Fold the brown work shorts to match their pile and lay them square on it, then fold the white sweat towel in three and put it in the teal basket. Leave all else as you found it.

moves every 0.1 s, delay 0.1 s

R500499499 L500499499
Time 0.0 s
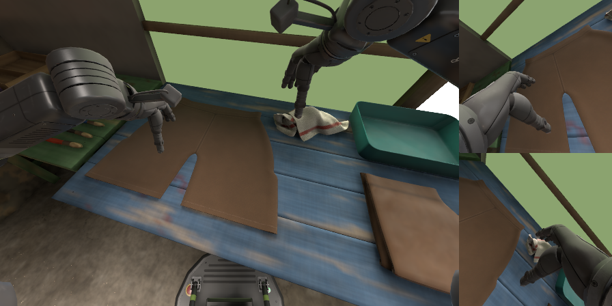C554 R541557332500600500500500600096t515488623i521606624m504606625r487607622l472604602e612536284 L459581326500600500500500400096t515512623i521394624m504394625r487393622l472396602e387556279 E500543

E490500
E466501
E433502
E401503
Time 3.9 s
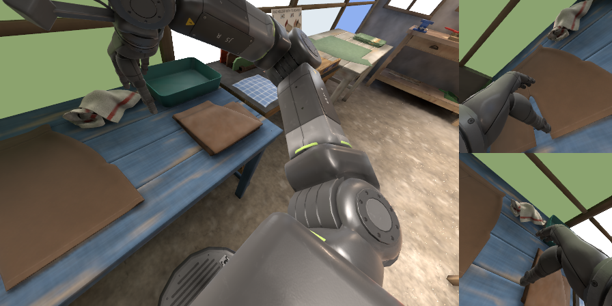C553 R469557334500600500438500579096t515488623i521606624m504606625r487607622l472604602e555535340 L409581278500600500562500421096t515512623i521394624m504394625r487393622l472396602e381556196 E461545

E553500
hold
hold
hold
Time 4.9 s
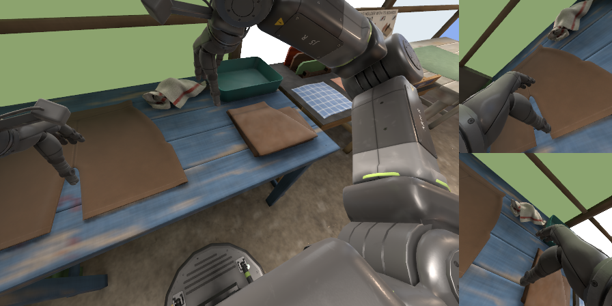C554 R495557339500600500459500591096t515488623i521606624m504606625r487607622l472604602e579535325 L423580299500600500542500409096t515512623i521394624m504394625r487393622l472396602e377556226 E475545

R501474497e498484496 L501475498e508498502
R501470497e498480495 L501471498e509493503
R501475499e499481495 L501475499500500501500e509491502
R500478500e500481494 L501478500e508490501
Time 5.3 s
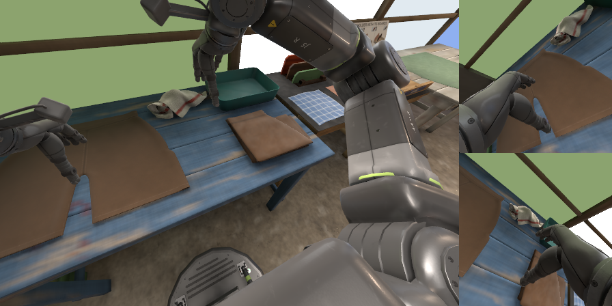C552 R492556344500600501458499591096t515488623i521606624m504606625r487607622l472604602e575538329 L420579304500600501542501409096t515512623i521394624m504394625r487393622l472396602e377564232 E475545

R500478501e500480494 L500478501e508489500
R500478500e500480495 L500478500e508490500
R500482500e501482495 L500482500e509493500
R500490500e501487496 L500490500499500499500e509499499
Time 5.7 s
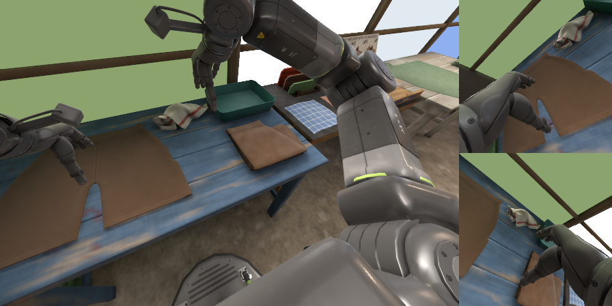C550 R490558348500600501458500591096t515488623i521606624m504606625r487607622l472604602e573541332 L418581308500600501542501409096t515512623i521394624m504394625r487393622l472396602e378570236 E475545

R500498501499500500500 L500497500e506504500
hold
hold
hold
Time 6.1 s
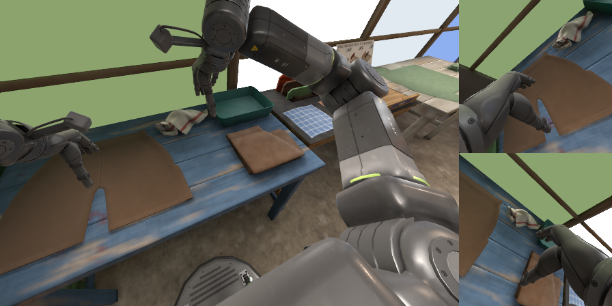C549 R489561351500600499458501591096t515488623i521606624m504606625r487607622l472604602e573542333 L417585310501600500542499409096t515512623i521394624m504394625r487393622l472396602e380574238 E475545

hold
L501498498 E502500
E516500
E543500
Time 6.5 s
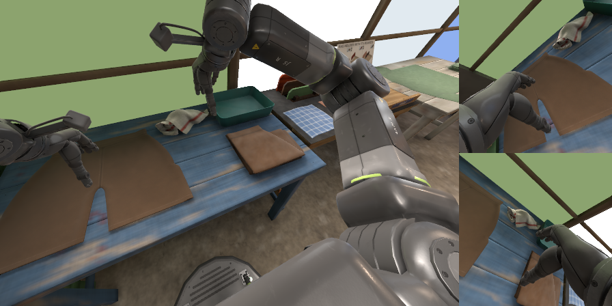C549 R489561351500600500458500591096t515488623i521606624m504606625r487607622l472604602e573542332 L418584310500600500542500409096t515512623i521394624m504394625r487393622l472396602e380574238 E475545

E577500
E608500
E630500
E640500
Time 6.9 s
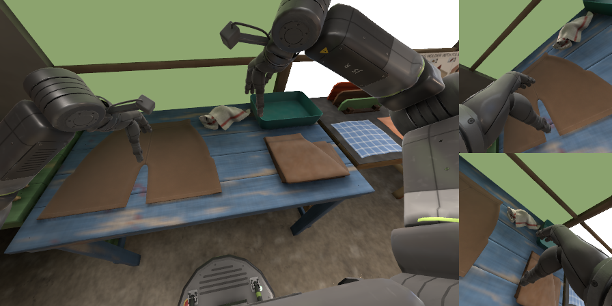C549 R539561346500600500498500600096t515488623i521606624m504606625r487607622l472604602e608542296 L457584338500600500502500400096t515512623i521394624m504394625r487393622l472396602e393574287 E499545

E636500
E618500
L500499499 E589500
E554500
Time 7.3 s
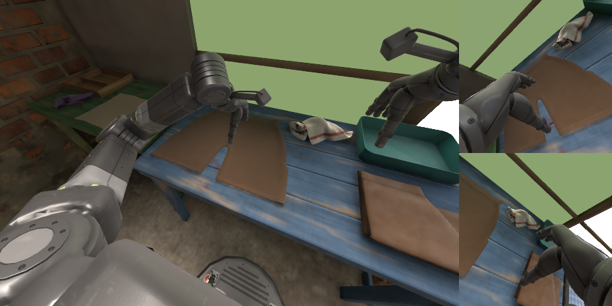C549 R594561312500600500550500587096t515488623i521606624m504606625r487607622l472604602e628542233 L519585347500600499450500413096t515512623i521394624m504394625r487393622l472396602e438574336 E530545

hold
hold
hold
hold
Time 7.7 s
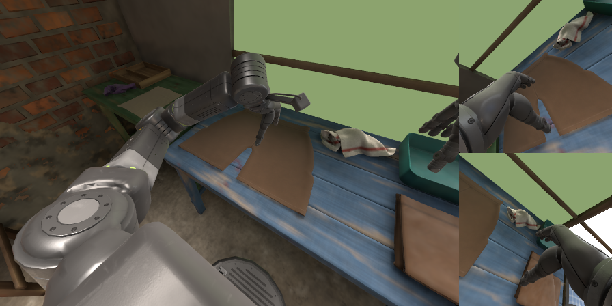C549 R601561303500600500557500582096t515488623i521606624m504606625r487607622l472604602e627542222 L530585345500600499443500418096t515512623i521394624m504394625r487393622l472396602e448575341 E535545

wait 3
B504505506
B509513517
B515523530
B521533542
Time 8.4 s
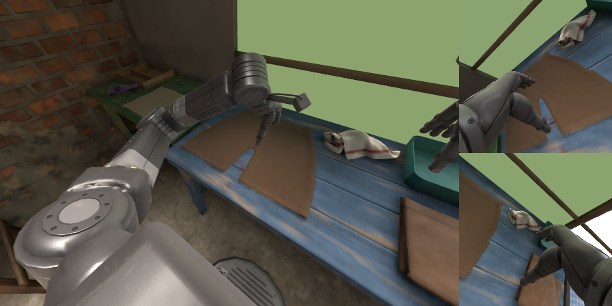C548 R601561304499600500557500582096t515488623i521606624m504606625r487607622l472604602e626543223 L530584345500600500443500418096t515512623i521394624m504394625r487393622l472396602e448575343 E535545

B526541551
B530547559
B532552565
B533555569
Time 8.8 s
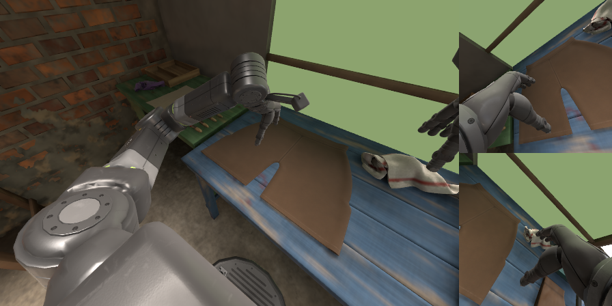C549 R600561304500600500557500582096t515488623i521606624m504606625r487607622l472604602e625542229 L529585345500600499443500418096t515512623i521394624m504394625r487393622l472396602e443575343 E535545

B533555570
B534555570
B532553566
B529548560
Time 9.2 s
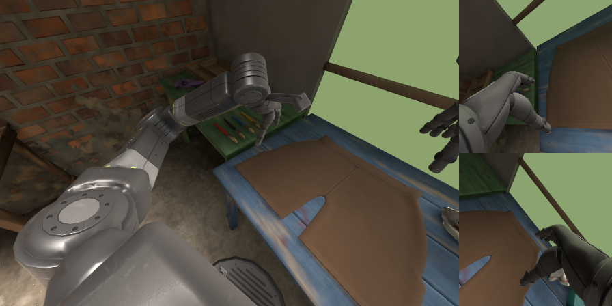C549 R601561303500600500557501582096t515488623i521606624m504606625r487607622l472604602e626542227 L530585344500600499443500418096t515512623i521394624m504394625r487393622l472396602e444575342 E535545

B526542553
B522534544
B517525533
B511516522
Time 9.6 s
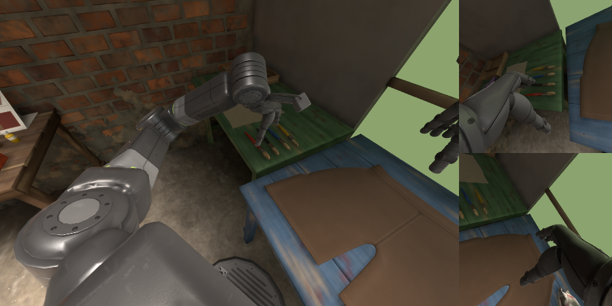C549 R601561302500600499557501582096t515488623i521606624m504606625r487607622l472604602e628542220 L530585344500600499443499418096t515512623i521394624m504394625r487393622l472396602e449574339 E535545

B505507510
hold
hold
hold
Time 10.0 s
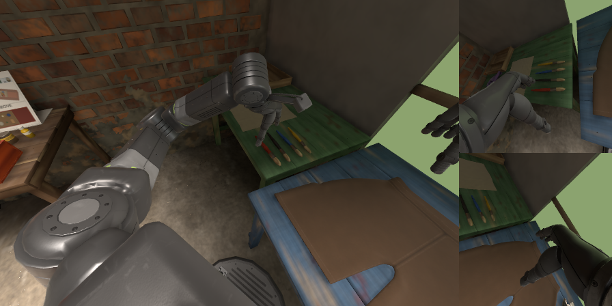C549 R601561302500600500557500582096t515488623i521606624m504606625r487607622l472604602e628542220 L530585344500600499443500418096t515512623i521394624m504394625r487393622l472396602e449574340 E535545

hold
hold
hold
hold
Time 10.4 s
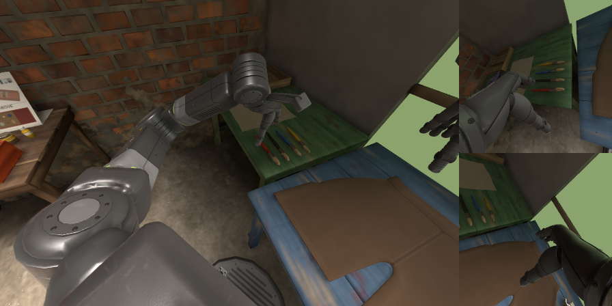C549 R601561303500600500557501582096t515488623i521606624m504606625r487607622l472604602e627542221 L530585345500600499443500418096t515512623i521394624m504394625r487393622l472396602e448575341 E535545

hold
hold
hold
E498500
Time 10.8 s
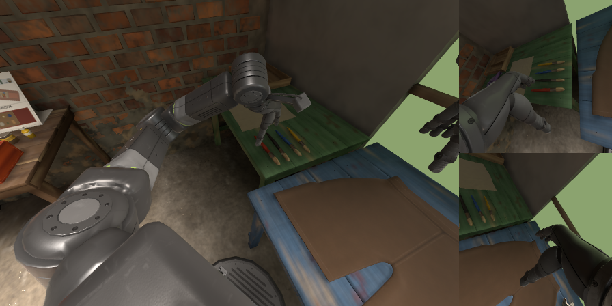C549 R601561303500600500557500582096t515488623i521606624m504606625r487607622l472604602e627542222 L530585345500600499443500418096t515512623i521394624m504394625r487393622l472396602e448575341 E535545

E485502
E458505
E425509
E393513
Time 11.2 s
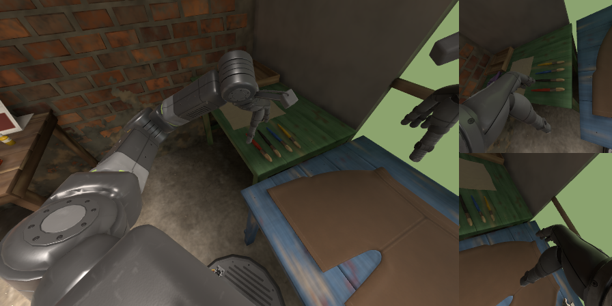C550 R593561312500600500549500587096t515488623i521606624m504606625r487607622l472604602e628542234 L518585347500600499451500413096t515512623i521394624m504394625r487393622l472396602e438574335 E529546

E371516
E362517
E368517
E388514
